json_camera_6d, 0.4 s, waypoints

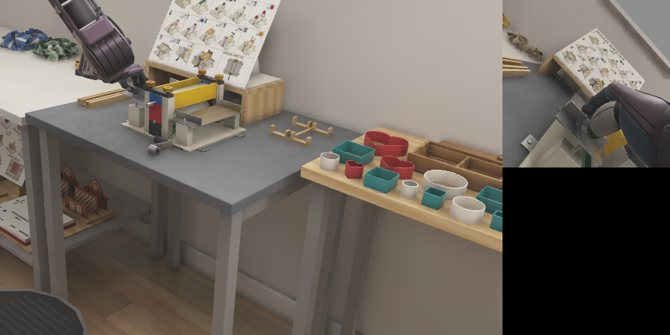R -330 -224 1638, 23 63 74, 45 -74 49, 0, tips 14 33 103, 18 46 105, 3 44 105, -10 43 103, -22 43 91. Base. Camera 1415, 8 -91 -40
{"arm": {"position": [-0.330, -0.224, 1.638], "rotation": [-0.862, -0.220, 0.456, 0.451, -0.744, 0.494], "gripper": 0.000, "thumb": [0.014, 0.033, 0.103], "index": [0.018, 0.046, 0.105], "middle": [0.003, 0.044, 0.105], "ring": [-0.010, 0.043, 0.103], "little": [-0.022, 0.043, 0.091]}, "base": [0.000, 0.000, 0.000]}

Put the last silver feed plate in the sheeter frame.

{"arm": {"position": [-0.322, -0.217, 1.634], "rotation": [-0.845, -0.212, 0.491, 0.451, -0.776, 0.440], "gripper": 0.000, "thumb": [0.014, 0.051, 0.095], "index": [0.017, 0.033, 0.100], "middle": [0.004, 0.039, 0.102], "ring": [-0.010, 0.039, 0.101], "little": [-0.023, 0.042, 0.091]}, "base": [0.000, 0.001, 0.001]}
